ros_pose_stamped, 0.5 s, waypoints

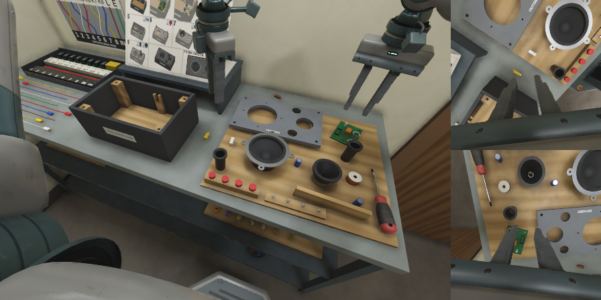R 659 -158 988, -1 0 -100, 22 98 0, 36. L 566 214 1004, 0 1 -100, -74 -68 0, 36. Base. Camera 128 27 1328, 60 22 -77, 34 -94 0
right_pose: {position: {x: 0.6587, y: -0.1576, z: 0.9878}, orientation: {x: -0.108, y: -0.994, z: -0.001, w: 0.007}}
right_gripper: {position: 0.0357}
left_pose: {position: {x: 0.5655, y: 0.2140, z: 1.0037}, orientation: {x: -0.915, y: 0.403, z: 0.001, w: 0.003}}
left_gripper: {position: 0.0361}
base: {forward: 0.0000, left: 0.0000, turn_left: 0.000}

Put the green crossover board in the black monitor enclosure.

right_pose: {position: {x: 0.7538, y: -0.2081, z: 0.9158}, orientation: {x: -0.161, y: -0.987, z: 0.002, w: 0.002}}
left_pose: {position: {x: 0.5642, y: 0.1709, z: 0.9797}, orientation: {x: -0.866, y: 0.499, z: -0.001, w: 0.001}}
